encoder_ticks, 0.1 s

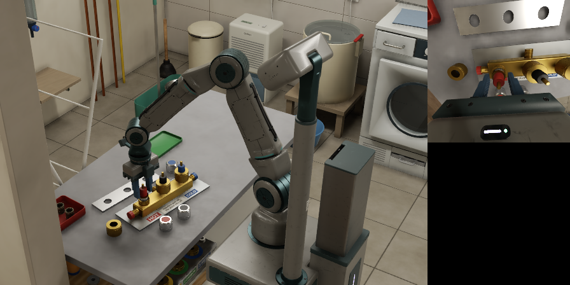R joints 10 23 30 117 -16 45 40, 478 114 90, -1 0 -100, -17 -98 1, 40. Torso joints 511. Base. Camera -638 1404 1387, 46 -70 -55, -84 -55 0
2156,2310,2387,3374,1864,2558,2504,40,511,0,0,2048

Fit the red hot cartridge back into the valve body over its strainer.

2156,2311,2387,3374,1864,2557,2504,62,511,0,0,2048
